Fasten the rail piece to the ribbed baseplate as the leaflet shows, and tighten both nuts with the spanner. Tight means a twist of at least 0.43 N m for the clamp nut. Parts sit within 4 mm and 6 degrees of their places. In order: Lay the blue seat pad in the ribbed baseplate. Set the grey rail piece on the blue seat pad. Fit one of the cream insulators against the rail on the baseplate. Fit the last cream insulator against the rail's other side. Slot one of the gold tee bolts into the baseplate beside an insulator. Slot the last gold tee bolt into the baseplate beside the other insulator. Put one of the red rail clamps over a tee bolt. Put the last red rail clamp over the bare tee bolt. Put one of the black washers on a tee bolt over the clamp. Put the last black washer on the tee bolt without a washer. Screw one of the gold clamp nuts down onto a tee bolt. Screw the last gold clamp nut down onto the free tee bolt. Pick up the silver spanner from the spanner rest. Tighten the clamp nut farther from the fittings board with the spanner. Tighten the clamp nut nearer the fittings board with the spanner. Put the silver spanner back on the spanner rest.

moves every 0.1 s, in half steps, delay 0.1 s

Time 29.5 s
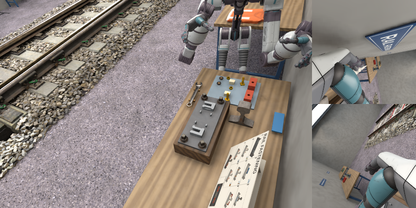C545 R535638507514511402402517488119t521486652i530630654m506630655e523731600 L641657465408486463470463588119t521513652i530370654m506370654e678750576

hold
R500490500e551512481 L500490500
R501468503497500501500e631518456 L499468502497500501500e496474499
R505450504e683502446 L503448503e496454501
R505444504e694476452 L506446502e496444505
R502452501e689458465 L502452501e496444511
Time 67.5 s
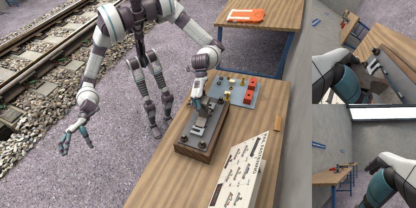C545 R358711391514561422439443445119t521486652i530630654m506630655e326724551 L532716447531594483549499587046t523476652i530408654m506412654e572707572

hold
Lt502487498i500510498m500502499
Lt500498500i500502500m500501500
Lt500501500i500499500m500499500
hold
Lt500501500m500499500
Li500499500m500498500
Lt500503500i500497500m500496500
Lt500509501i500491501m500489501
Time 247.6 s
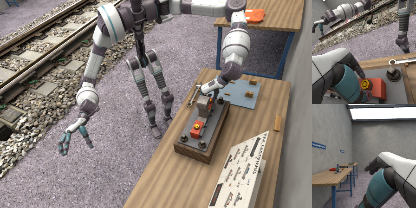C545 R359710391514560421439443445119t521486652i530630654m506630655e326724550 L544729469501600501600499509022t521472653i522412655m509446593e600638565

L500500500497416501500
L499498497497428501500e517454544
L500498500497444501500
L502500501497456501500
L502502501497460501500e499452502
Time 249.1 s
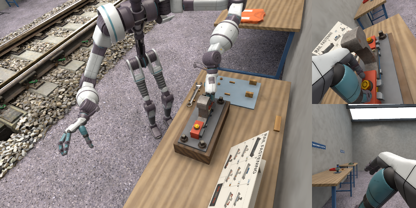C545 R359710391514560422439443445119t521486652i530630654m506630655e326724550 L545729469500600501501499600022t521472653i522412655m509446593e607633585

L500500500498460499500t500494500i500505500
L500502500
L500500500501498498500t500495500i501505500
Lt500501500i501505500
Lt500501500i501505500
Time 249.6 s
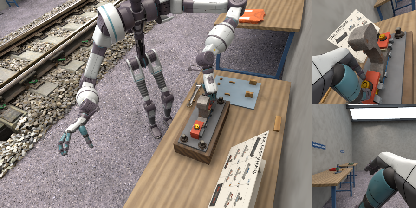C545 R359710391514560422438443445119t521486652i530630654m506630655e326724550 L545729469500600500477500597014t522466654i523418655m509446593e606639583

Li500505500
Li500505500
Li500505500
Li501505500
Lt500495499i500504499
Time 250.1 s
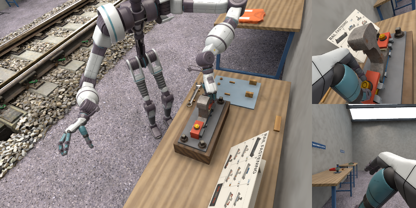C545 R359710391514560422438443445119t521486652i530630654m506630655e326724551 L545729469500600500477500597012t521468654i524425655m509445593e606639583

Lt501488497i502510496m500500497
Lt502481495i503516494m500501496
Lt502481495i503518494
L500500500500508500500m500500496e503490503
L500500500500534500500t501482495m500500496e506478513
L500500500500562500500m500500496
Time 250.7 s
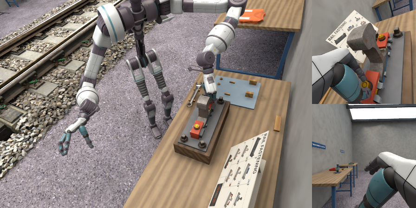C545 R359710391514560422438443445119t521486652i530630654m506630655e326724550 L544729469501600500482500598009t522465653i524426655m509446588e606638583

L500500500500568500500m500500496
L500500500499558502500e501458498
L500500500501548503500m500500496
L500500500502542501500e493448478
L500500500502542501500m500500497
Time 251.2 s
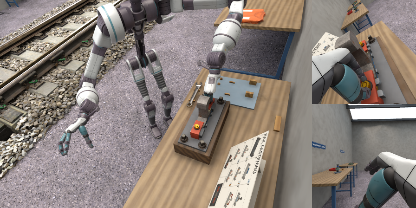C545 R359710391514560422438443445119t521486652i530630654m506630655e326724550 L544729469501600500535500594009t522465653i524426655m509446582e607629584

L501500498500542500500
L501500498500542500500i503518493m500499498e502532501
L500500500502544501500e505564510
L500500500501544503500e502572507
L500500500501544503500e497570501
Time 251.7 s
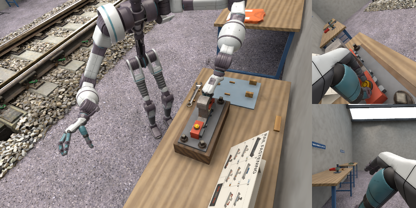C545 R359710391514560422438443445119t521486652i530630654m506630655e326724551 L544729469501600500568500573009t524465653i524426655m509445579e606630581

L500500500500556500500e491570489
L499500502500570500500t496482495m500499500
L499502502502582501500
L499502502502592501500e468524421
L497502501503600499500t494484495
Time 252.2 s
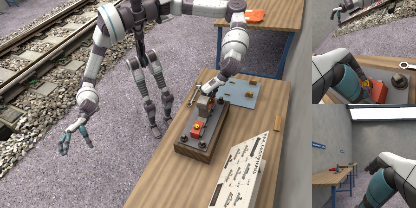C545 R359710391514560422438443445119t521486652i530630654m506630655e326724550 L544729469500600499598500521009t527464653i524425655m509444579e604646576

L499500502503604499500e451506401
L499500502503594499500t494490497i502513496
L499500496503554499500t497498500i500502500
L498500493503518497500t499501500i500498500
Lt497502500
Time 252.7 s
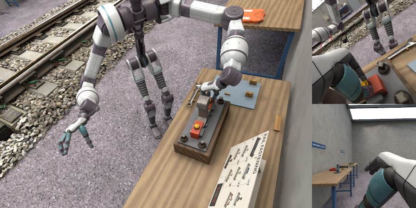C545 R359710391514560422439443445119t521486652i530630654m506630655e326724550 L544729470499600499588501453009t530464653i524424655m509444579e594648557

L499502497501502498500i500499500
L498502499t499501500i500499500
Lt499503500i499496500
Lt497508500i499490499m500502504
Lt495509500m500501504
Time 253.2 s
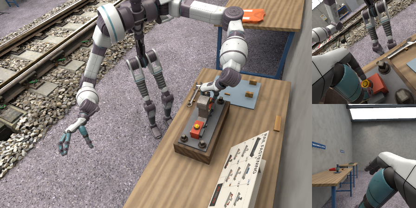C545 R358710391514560422438443445119t521486652i530630654m506630655e326724551 L543729470500600500587500452015t528467653i523420655m509444579e593648555

Lt495505500i499494500m500502509
Lt496500500m500501509
Lt498497500m500500508
Li500501500m500500503
Lm500499503
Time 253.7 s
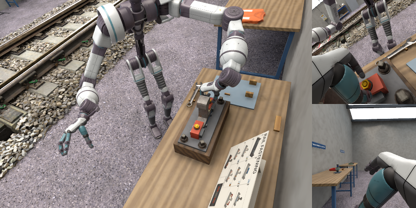C545 R359710391514560422438443445119t521486652i530630654m506630655e326724550 L543729470500600500587500452023t522472653i522412655m509446591e593648555

hold
L500498500
L498492499
L498486499
L498482499
L499480502e502484501
L499482502
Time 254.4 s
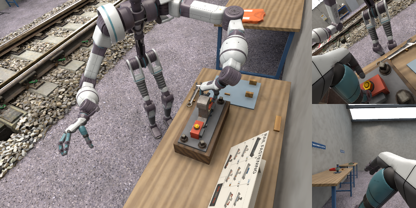C545 R359710391514560422438443445119t521486652i530630654m506630655e326724550 L543726470500600500587500452022t522471653i522412655m509446593e594647556

L500486500
hold
hold
hold
hold
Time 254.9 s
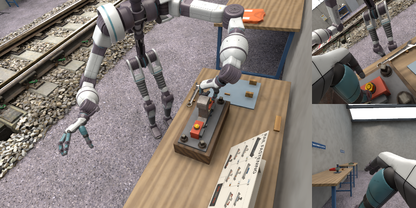C545 R359710391514560422438443445119t521486652i530630654m506630655e326724551 L543724470500600500587500452022t522471653i522412655m509446593e594645556

Lt499502501i500497501m500500502
Lt499513503i501488502m499498519
Lt500526502i502471501m497476546
Lt501531500i504468499m496448556
Lt501529496i506474497m498437540
Lt500519496i506486497m500452516
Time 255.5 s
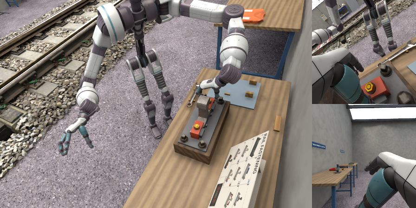C545 R359710391514560422438443445119t521486652i530630654m506630655e326724551 L543724470500600500587500452082t522500655i525381656m505412648e594645556

Li504492498m501475501
Lm500485500
Lm500491500
Lt500501500
hold
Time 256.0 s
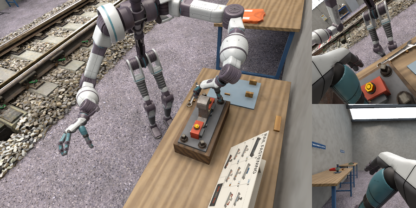C545 R359710391514560422438443445119t521486652i530630654m506630655e326724551 L543724470500600500587500452119t521513652i530370653m506371655e594645556

hold
hold
L502496513t500498501i500506502m500502500
L502490530498498499500t500495501i500510501m500505500
L503484554494488498500t500492501i500512501m500508500
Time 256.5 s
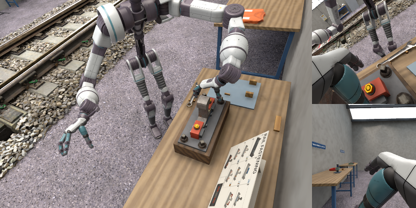C545 R359710390514560422438443445119t521486652i530630654m506630655e326724551 L543723471500600500588500452119t521513652i530373654m506371654e594644557

L505480572492476497500t500490501i500511500m500510500e548482595
L510480584492460499500t500490500i500510500m500511500e554478620
L510480584489446501500t500489500i500510500m500511500
L510484577491438501500t500489500i500511500m500511500
L513486568490434503500t500489500i500511500m500511500
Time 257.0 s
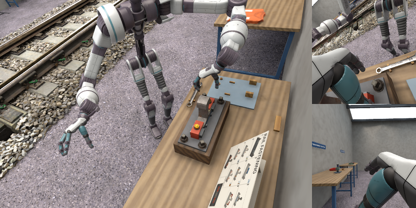C545 R359710391514560422439443445119t521486652i530630654m506630655e326724551 L545718491505600492599494484088t522497653i530391655m506387654e607640583

L517494561490432505500t500489500i500511500m500511500e521486642
L522498560489432507500t500489500i500511500m500511500e511486641
L523504556491432508500t500490500i500511500m500511500e503490634
L524516555491430508500t500490500i500505500m500511500e495494625
L517526548493432508500t500491500i500505500m500510500
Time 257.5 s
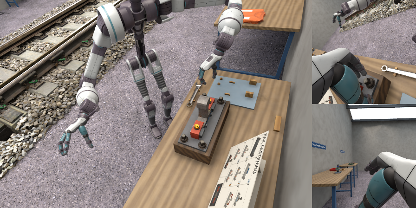C545 R359710391514560422439443445119t521486652i530630654m506630655e326724551 L551718506508599488588499547054t522481653i530409655m506404654e611637620

L508532545493438508500t500491500i500503500m500505500
L499532535495444509500t500497500i500503500m500504500
L492534529495448509500t500497500e487520551
L490534524496452507500i500503500e489526539
L488536523498454506500t499500500i500501500e492524525
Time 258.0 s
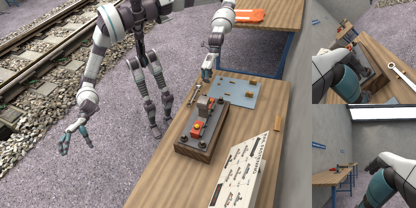C545 R359710391514560422438443445119t521486652i530630654m506630655e326724551 L551726517507599487551507586040t522473653i530413655m506413654e609639642

L485536520500454506500t500499500
L483536518500452506500i500499500
L479542518500446506500
L475544519500440506500
L471546518502436507500
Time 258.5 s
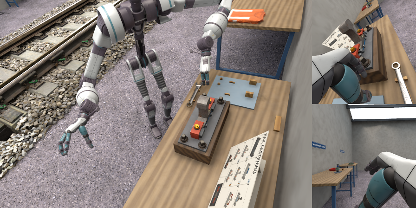C545 R359710391514560422438443445119t521486652i530630654m506630655e326724550 L547736522505599491506509599038t521472653i530413655m506413654e607646645

L470548515502432507500
L465552516504430508500
L465552516504430506500e486592423
L463550515505432504500e477598414
L464550513508432503500e466606414
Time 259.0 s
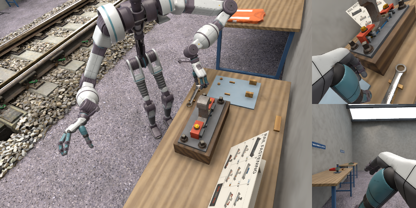C545 R359710391514560422438443445119t521486652i530630654m506630655e326724550 L538749527501600495445505583038t521472653i530413655m506413654e605665631

L466548512508436503500e459604423
L469542511506444500500e459590433
L475532511506460500500e467562447
L483520507504474499500e480534459
L492512504504486499500
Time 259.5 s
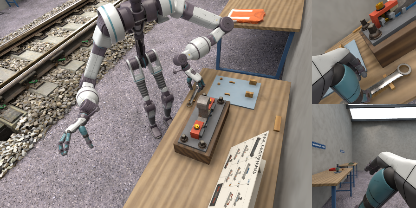C545 R359710391514560422438443445119t521486652i530630654m506630655e326724550 L530759530500600499412500547038t521472653i530413655m506413654e597688614

hold
hold
hold
L500506500
L500514500
L500524500501500498500
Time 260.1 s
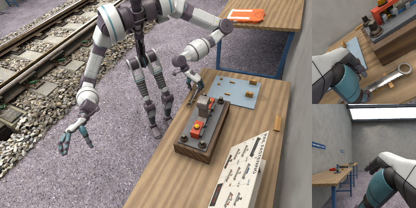C545 R359710391514560422438443445119t521486652i530630654m506630655e326724550 L529760530500600500410500544038t521472653i530413655m506413654e595690611

L498532499
L497536501
L500532500e496506501
L500522500e499502497
L500512500
